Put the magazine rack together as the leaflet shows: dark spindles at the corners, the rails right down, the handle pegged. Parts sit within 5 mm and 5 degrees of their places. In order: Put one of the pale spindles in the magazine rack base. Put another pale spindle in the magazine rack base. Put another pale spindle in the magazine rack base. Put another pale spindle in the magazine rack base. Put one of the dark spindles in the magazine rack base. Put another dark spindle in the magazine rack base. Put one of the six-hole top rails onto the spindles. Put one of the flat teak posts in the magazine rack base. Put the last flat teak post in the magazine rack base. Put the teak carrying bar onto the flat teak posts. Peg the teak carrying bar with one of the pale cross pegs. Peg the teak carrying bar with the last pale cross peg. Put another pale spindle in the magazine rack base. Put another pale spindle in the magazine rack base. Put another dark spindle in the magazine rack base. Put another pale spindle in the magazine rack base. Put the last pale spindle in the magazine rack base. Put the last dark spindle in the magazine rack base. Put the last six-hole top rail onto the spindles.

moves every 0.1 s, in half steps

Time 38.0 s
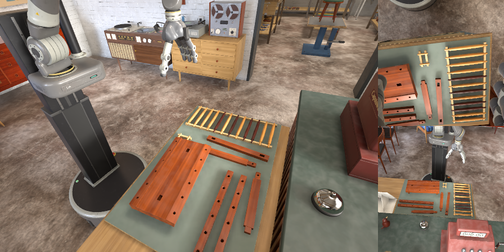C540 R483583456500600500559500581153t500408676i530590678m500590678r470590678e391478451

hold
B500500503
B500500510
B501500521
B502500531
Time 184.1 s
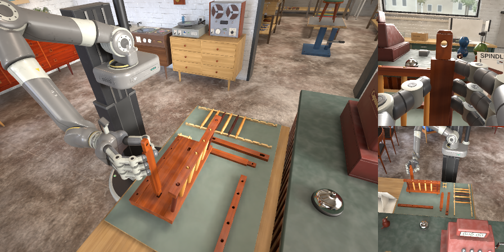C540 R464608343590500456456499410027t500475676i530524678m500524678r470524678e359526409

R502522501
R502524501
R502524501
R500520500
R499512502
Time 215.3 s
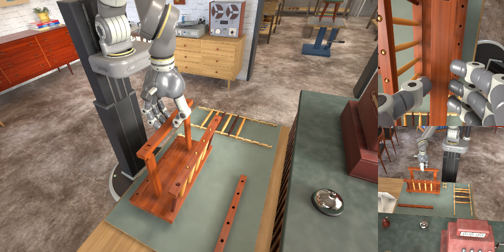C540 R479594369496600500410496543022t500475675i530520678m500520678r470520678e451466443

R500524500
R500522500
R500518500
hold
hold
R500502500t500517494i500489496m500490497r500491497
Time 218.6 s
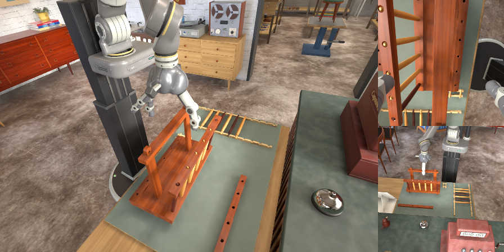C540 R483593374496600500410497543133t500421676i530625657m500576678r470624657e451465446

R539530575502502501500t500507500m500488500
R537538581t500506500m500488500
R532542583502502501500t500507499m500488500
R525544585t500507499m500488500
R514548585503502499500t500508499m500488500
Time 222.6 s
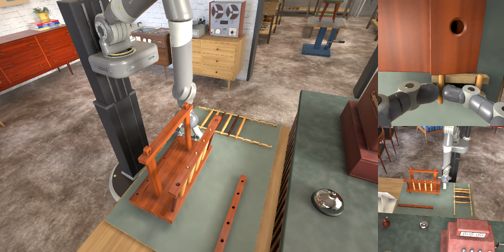C540 R490669428500600500411500546003t500486658i530619662m500511660r470624657e484501430

Rt500504500m500501500
Rt500504500m500501500
Rt500500499m500498499
Rt500500498i500504496m500494497r500497503
Rt500501498i500501499m500493497r500493506
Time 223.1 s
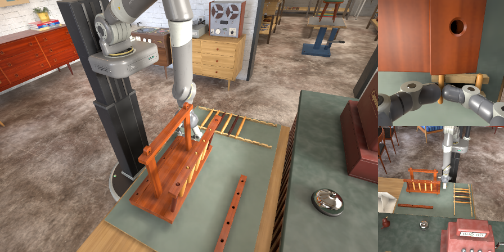C540 R490669428500600500411500546000t500487658i530618663m500511660r470623658e483501430

Ri500499501m500493497r500493506
Rt500503498i500497502r500492506
Ri500496503m500492496r500492506
Rt500504498i500495504r500492506
R501498498i500492505r500492505
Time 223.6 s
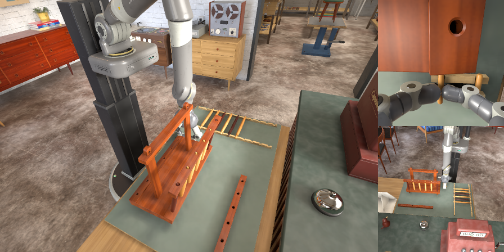C540 R490669428500600500411500546000t500487658i530613667m500511660r470611668e483501430

R501486498i500495503r500492505
R500470500500498500500r500493504
R496444500i500503498r500492504
R490422498499494502500
R481410495500486504500r500494503
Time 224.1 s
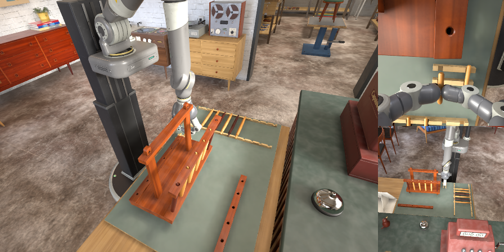C540 R489655427500600499409500542000t500487658i530604673m500510660r470600674e479490437

R471406491500478506500r500494502
R467404485500472506500
R466404483500468506500e440428556
R466404476497466507500e432434553
R469406471497466507500
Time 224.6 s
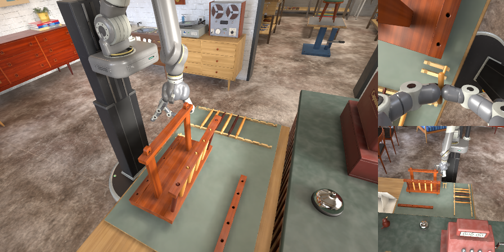C540 R480627422496600497401496514000t500487658i530604673m500510660r470594676e462468452

R473408466497466507500
R477408459498466506500
R483410450498466506500
R488414444498468506500
R493420435499466504500
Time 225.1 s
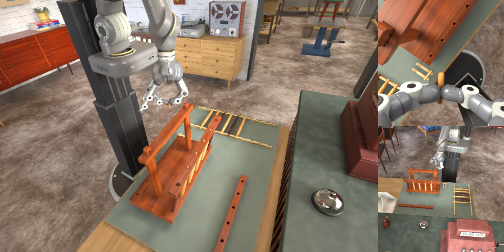C540 R475602409494600493402493482000t500487658i530604673m500510660r470594676e442457462

R497426426499466502500
R501434419501466503500
R504444412501464503500
R508458407500466500500
R511470401500466500500
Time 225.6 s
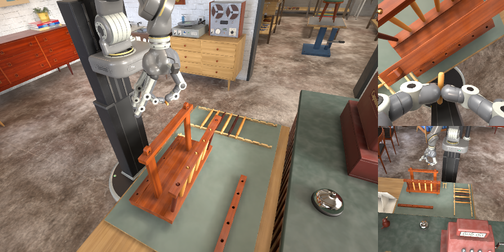C540 R476587385496600492414493450000t500487658i530604673m500510660r470594676e438457459

R511482399502466501500
R512494397503466499500
R512506397503468497500
R508516398505468498500
R507526400505466498500
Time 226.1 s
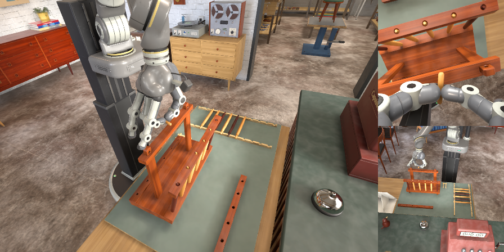C540 R479588357499600496434496425000t500487658i530604673m500510660r470594676e446466440

R503534403504466500500
R497540413504468500500
R492542426503470499500
R487534450501480498500
R486522475501490498500
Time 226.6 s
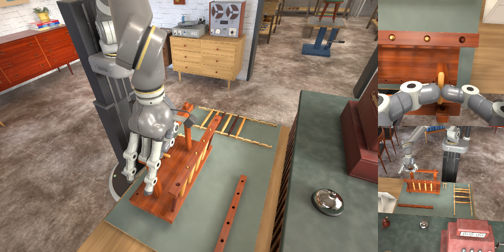C540 R477598337500600501456501410000t500487658i530604673m500510660r470594676e448481419

R492508493
hold
R500500500
hold
hold
R495500502
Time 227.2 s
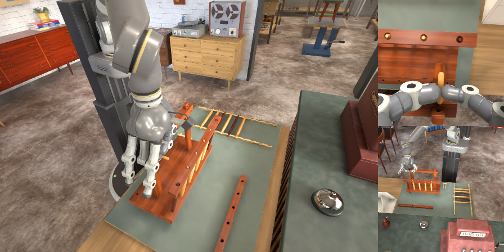C540 R476598336500600500456500410000t500487658i530604673m500510660r470594676e448481418

R492502505
R488502508498500499500
R488502508
R489500506
R490500505
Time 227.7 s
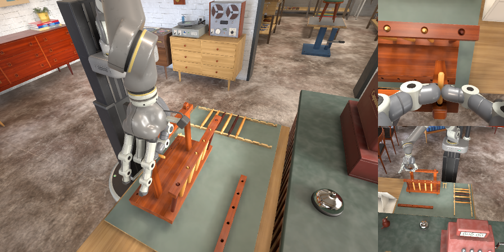C540 R473599338501600499456500410000t500487658i530604673m500510660r470594676e446479419

R488500504
R487500506
R489500506
R490500505
hold
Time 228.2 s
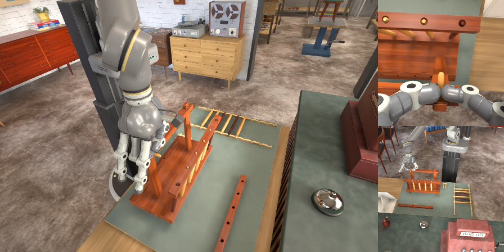C540 R470599340501600499456500410000t500487658i530604673m500510660r470594676e445478420

hold
R502500501
R504500500
R505498498
hold
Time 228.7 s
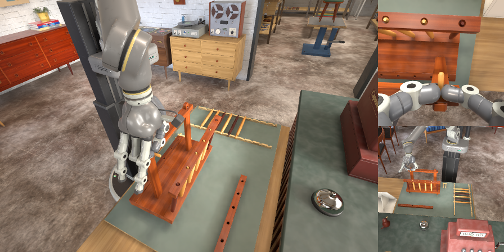C540 R471599339500600499456500410000t500487658i530604673m500510660r470594676e445478420

R503500499
hold
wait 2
Rm500493496
Rt500502499i500502499m500497498
Rt500499500i500501500m500501500
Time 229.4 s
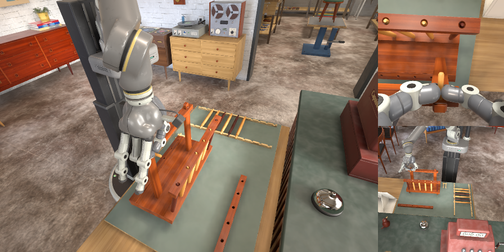C540 R471599339500600499456500410000t500487658i530604673m500510660r470594676e445478420

Rt500498500m500502500
Rt500496500m500503500
Rt500494500i500504498m500506500r500506498
Rt500494500i500512492m500506500r500518491
Rt500496500i500510493r500518490
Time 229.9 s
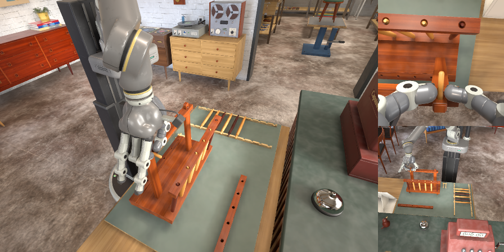C540 R471599339500600499456500410011t500482658i530608670m500516660r470601673e445478420

Ri500510493r500516490
Ri500509493r500514490
Ri500507494r500511492
Ri500505496r500507494
Ri500505496
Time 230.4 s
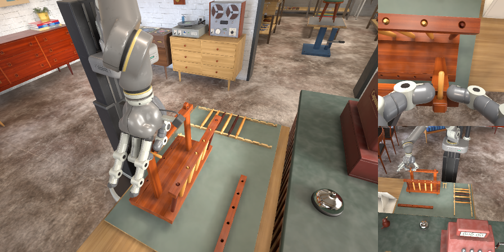C540 R471599339500600499456500410015t500480658i530620661m500518660r470623659e445478420

R508500497r500502498
R518500492i500503497r500503497
R527500487i500503497e505514487
R532500484
R532500484i500504496r500504496
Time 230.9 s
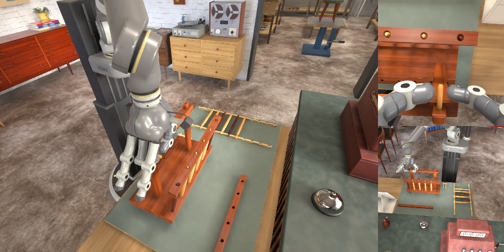C540 R477599337500600500456500410015t500480658i530622660m500518660r470622660e447481418

R529502486
R515506482
R500510478
R488514480
R489512485
